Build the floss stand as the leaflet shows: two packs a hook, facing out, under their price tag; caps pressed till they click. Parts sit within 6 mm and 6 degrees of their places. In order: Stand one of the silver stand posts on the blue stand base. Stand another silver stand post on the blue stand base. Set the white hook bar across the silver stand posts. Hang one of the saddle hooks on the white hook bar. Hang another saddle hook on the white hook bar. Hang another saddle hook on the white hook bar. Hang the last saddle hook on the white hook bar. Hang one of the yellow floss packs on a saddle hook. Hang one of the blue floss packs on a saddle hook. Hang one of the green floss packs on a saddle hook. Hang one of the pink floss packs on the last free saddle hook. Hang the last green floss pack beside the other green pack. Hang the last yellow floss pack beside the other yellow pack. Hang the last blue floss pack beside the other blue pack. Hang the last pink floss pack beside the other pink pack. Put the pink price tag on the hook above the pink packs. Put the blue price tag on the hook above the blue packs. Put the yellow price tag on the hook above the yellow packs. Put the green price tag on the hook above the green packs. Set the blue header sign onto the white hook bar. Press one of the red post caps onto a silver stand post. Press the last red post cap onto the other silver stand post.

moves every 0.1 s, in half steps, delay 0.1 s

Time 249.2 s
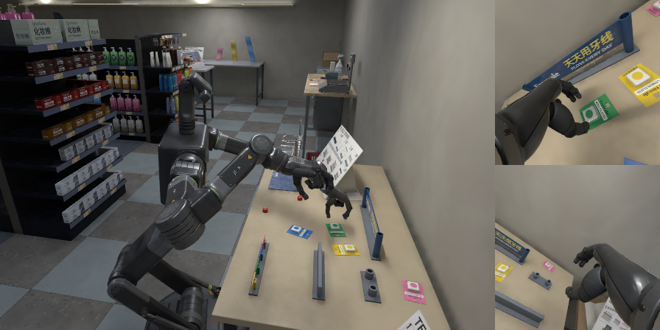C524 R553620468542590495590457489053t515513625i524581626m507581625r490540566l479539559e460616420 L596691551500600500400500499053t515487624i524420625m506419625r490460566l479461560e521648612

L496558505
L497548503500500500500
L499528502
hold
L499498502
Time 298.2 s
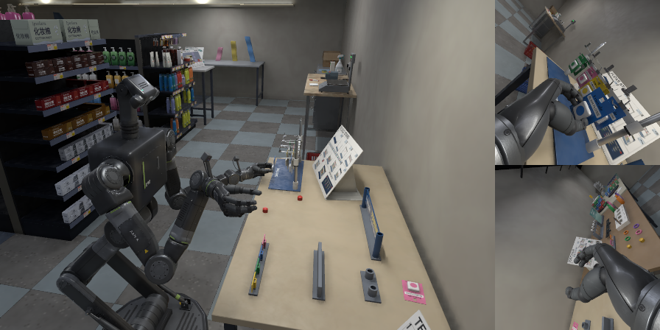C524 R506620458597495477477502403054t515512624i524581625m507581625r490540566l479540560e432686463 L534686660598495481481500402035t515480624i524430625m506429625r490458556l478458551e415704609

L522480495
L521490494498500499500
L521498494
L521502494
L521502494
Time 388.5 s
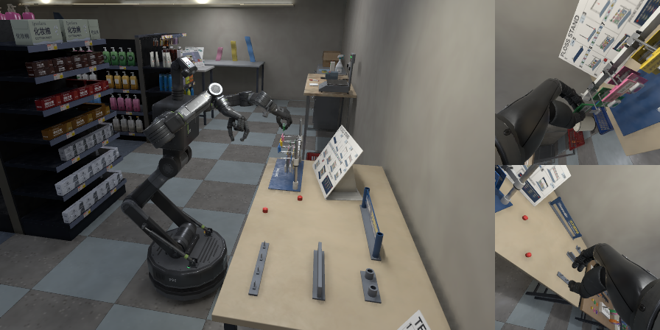C524 R490620590499590457598493481026t515526624i523567625m507568626r490541565l478539559e412608569 L555646718517590540402511516006t515465625i524444626m506443625r490457556l478458551e499618778

hold
hold
R498498506 L497496503
hold
R498498506 L498498506
hold
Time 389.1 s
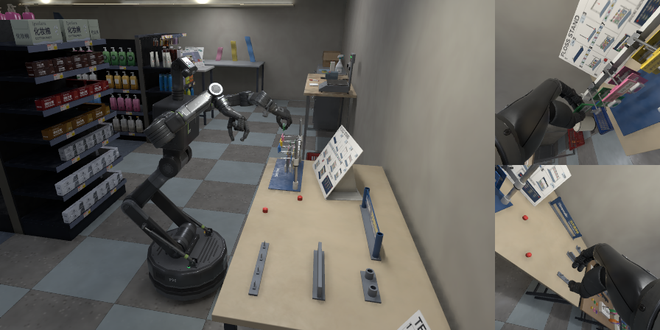C524 R490620591498590457598493481026t515526624i523567625m507568626r490541565l478539559e412608569 L555645718517590540402511516006t515465625i524444626m506443625r490457556l478458551e499618778

L497498503
hold
L499500502
L499512502
L497524503
L497522503
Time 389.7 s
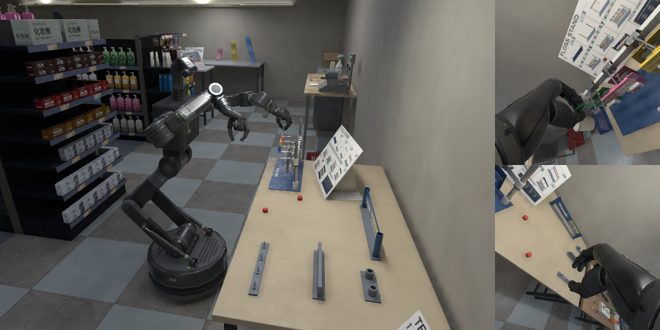C524 R490620591498590457598493481026t515526624i523567625m507568626r490541565l478539559e412608569 L555647719517590540402511516006t515465625i524444626m506443625r490457556l478458551e499618778

R499496504
hold
hold
hold
L499498504500500497500
L499500504
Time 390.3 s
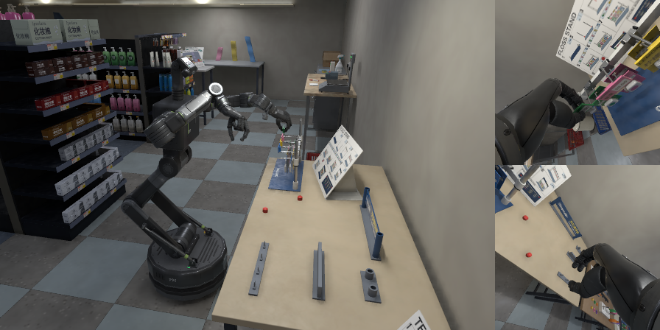C524 R490620591498590457598493481026t515526624i523567625m507568626r490541565l478539559e412608569 L555649719517590540402512516006t515465625i524444626m506443625r490457556l478458551e499620778

L499504504
L499504502
L499506502
L499508502
L500510503
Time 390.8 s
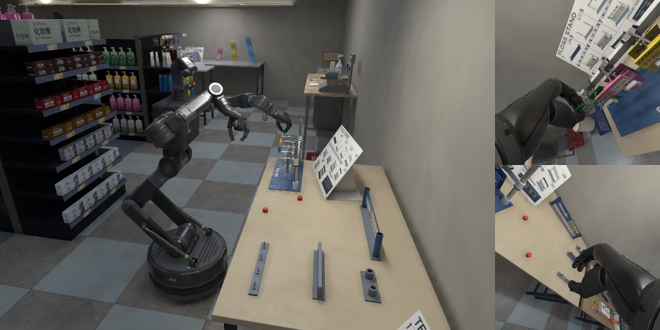C524 R490620591498590457598493481026t515526624i523567625m507568626r490541565l478539559e412608569 L555651719518590540402513516006t515465625i524444626m506443625r490457556l478458551e499621779

L500508503
L500508503
L500508503
L499510504
L497510503e499498504
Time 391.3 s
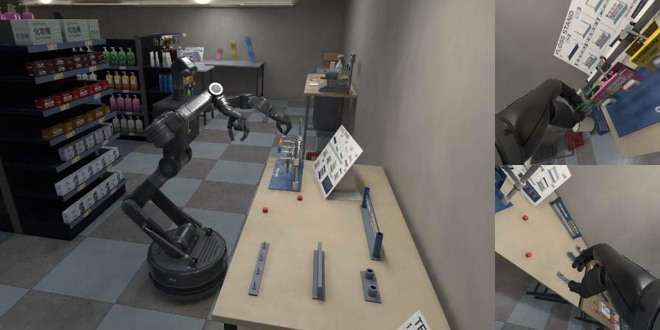C524 R490620591498590457598493481026t515526624i523567625m507568626r490541565l478539559e412608569 L556653719518590540402512516006t515465625i524444626m506443625r490457556l478458551e499622779

Re493494499 L499508502
hold
hold
hold
hold
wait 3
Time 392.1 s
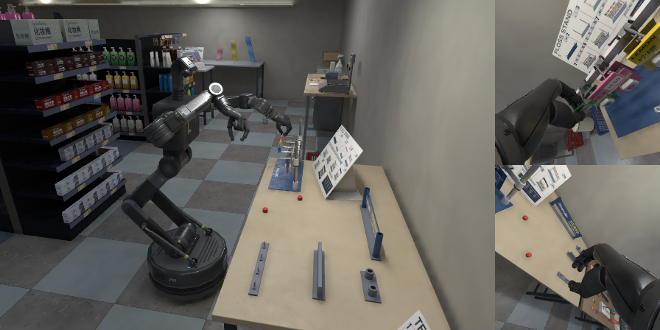C524 R490620591498590457598493481026t515526624i523567625m507568626r490541565l478539559e411607569 L556655719518590540402513516006t515465625i524444626m506443625r490457556l478458551e499622779

L499498504
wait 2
L499498502
Lt502489497i498507497m500504498
Lt501496499i499503499m500501499
Lt500501500i500499500m500499500
Lt500501500i500499500
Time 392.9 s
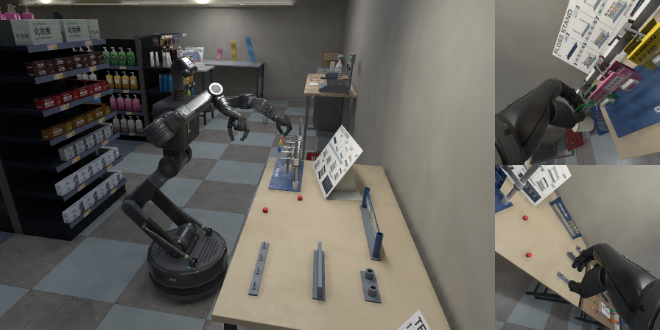C524 R490620591498590457598493481026t515526624i523567625m507568626r490541565l478539559e411607569 L556655719518590540402513516007t515465625i524444626m506443625r490457556l478458551e499622779

Lt500502500i500498500m500498500
Lt500502500i500498500m500497500
Lt500505500i500494500m500495500r500501501l500500501
Lt500507499i500490499m500491500r500502504l500502504
Lm500494500l500501503
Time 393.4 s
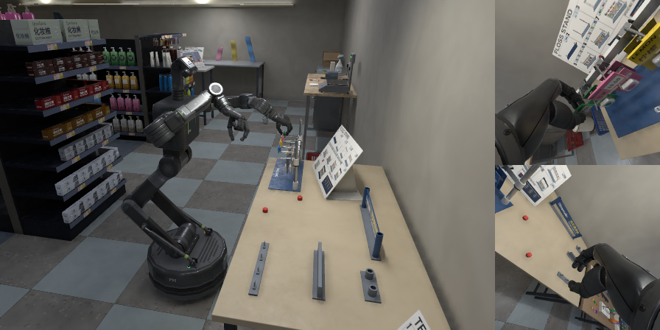C524 R490620591498590457598493481026t515526624i523567625m507568626r490541565l478539559e411607569 L556655719518590540402513516016t515470625i524439626m506438625r490457556l478458551e499622779

Lm500496500r500501506l500501504
Lt500501500
Ll501502504
R502496504t500503500i500498500m500497500 L499496502r500500502
R523482516504500498500t501504499m500498499 L494480495i500501500r500500502l501501503
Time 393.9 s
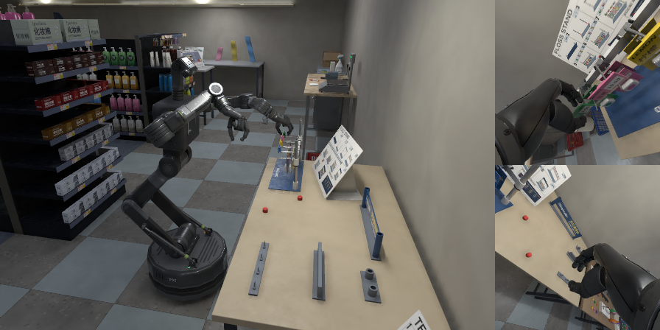C524 R490620591498590457598493481026t515526624i523567625m507568626r490541565l478539559e411607569 L556655719518590540402513516027t514474624i524432625m506433625r490459563l478461557e499622779

R553466530507500498500t500502500m500498500 L490458484r500500502
R580454545510500498500t500503500m500498500 L487432474498502499500r500500502
R596450553513498497500t500506499i500497499m500497499r500500499l501500499 L488416470497502500500t501498500i500501500m500502500r500501502l500500501
R605458558514498496500t500499500i500499500m500499500r500500501l501500500 L506402471493502502500t501497500i500500501m500501500r500501501
R607470559515498494500t500498500m500501500 L527398473489502504500t501493499i500502500m500503499r500500499l500500499
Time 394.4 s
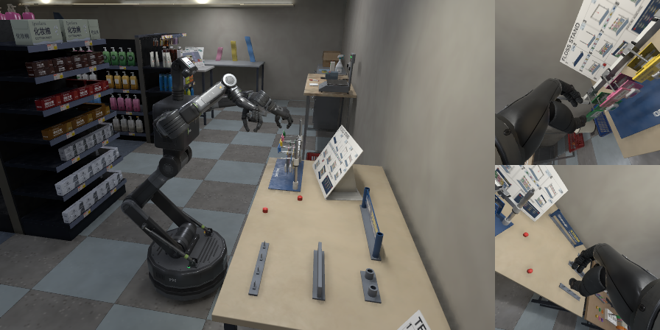C524 R508611600500594465598493481016t515532624i523564625m507564625r490541565l479539559e426599575 L554641713518591538402513517025t515473624i524433625m506433625r490460566l479461559e500617774

R611484560515498494500l500500501e584476556 L553406473482502503500t500501500i500499500m500499500r500500499l501500500e499452458
R611492560515498494500e580478560 L574426470475504505500t500497499i500502499m500502499
R613496561515498494500 L591454468471506507500t500502501i500501500m500500501r500500501l500500501
R613498561515498494500 L596480468468506507500t500498500m500501500
R611498560515498494500 L582494472472504506500t500494499i500503500m500502500r500500498l500500498
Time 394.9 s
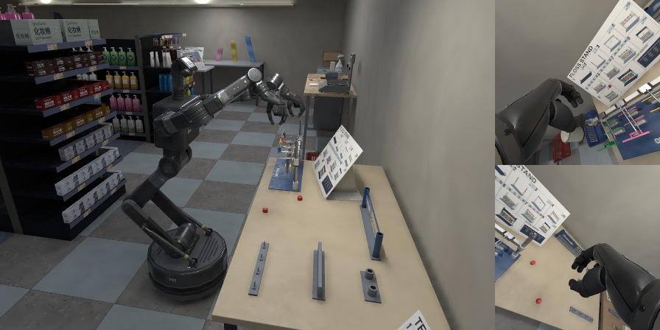C524 R537608616503598478598493481021t515529624i523564625m507565625r490541566l479539560e448593590 L571623704513597520402510518021t515471624i524435625m506435625r490460566l479461559e500607763

R607498556515500494500 L561498480480504502500t500501500i500501500m500501500r499500500l501500500
R584496546512500495500 L532498490490502500500r500500501
R560496534507500495500 Lm500499501r500500501l500500501
R530496517504500495500 L499496502i500499500
R509498508
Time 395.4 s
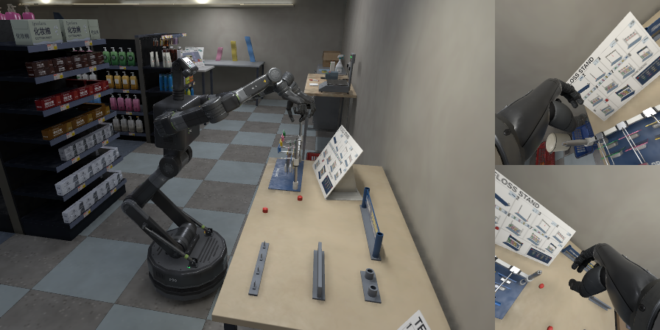C524 R559608628505599489598492481021t515529624i523564625m507565625r490541566l479539560e464593610 L582623700511599508402509518020t515471624i524436625m506435625r490460566l479461559e500606752

hold
hold
hold
hold
hold
B502497500
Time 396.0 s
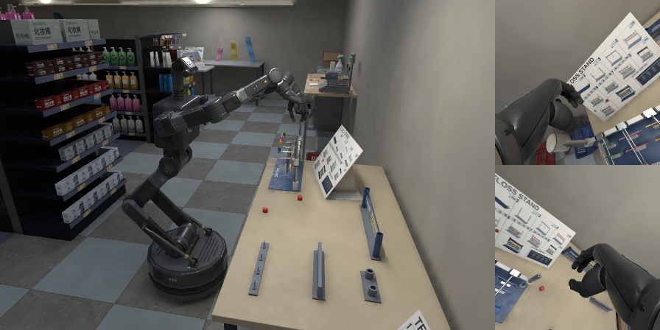C524 R560608628507599489598491481021t515529624i523564625m507565625r490541566l479539560e465594611 L582623700511599508402510518021t515471624i524435625m506435626r490460566l479461559e500606752

B505491500
B510484500
B514477500
L499500492500500500500 B519469500
B522463500
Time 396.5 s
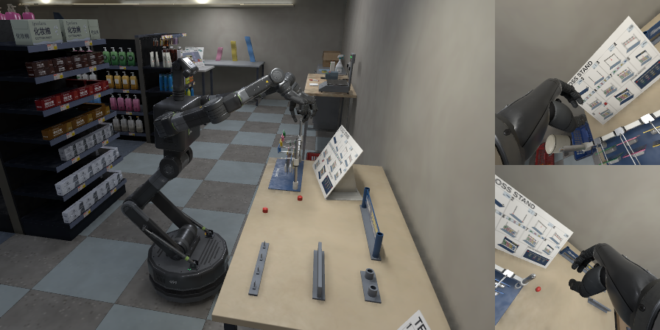C524 R562608622507599489598491481021t515529624i523564625m507565625r490541566l479539560e468594604 L585623694511599508402510518021t515471624i524435625m506435626r490460566l479461559e502606745

B526458500
B529453500
B532448500
B534444500
B535442500
